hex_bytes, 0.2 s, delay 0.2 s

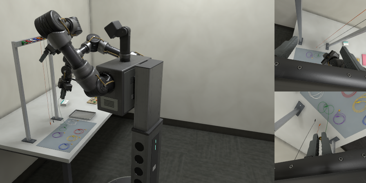R -500 687 1618, -28 96 6, 62 23 -75, 8. L -525 371 1486, -62 71 31, 32 -14 94, 110. Base. Camera 1659, 1 37 93, 100 -2 0

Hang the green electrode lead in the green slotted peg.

79C6F15D099874D4CDF2072D61095E8A95F183700A800800800
